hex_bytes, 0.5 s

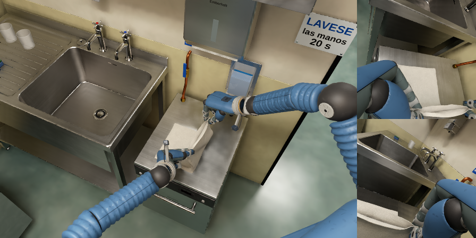R 183 1162 880, -14 98 13, -72 -19 67, 0, tips 27 63 199, 32 87 201, 11 72 101, -19 69 90. L 70 1169 689, 76 42 50, 63 -65 -42, 0, tips 26 -60 198, 30 -85 200, 11 -72 101, -19 -69 90. Camera 1335, 2 80 60, 100 -2 0

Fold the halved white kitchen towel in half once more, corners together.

906AB3AC390B7E58D0FFF8008008008008008008008008008008008008304367648D483F473FFB80B7E07EE81382A7EE800800801800800800
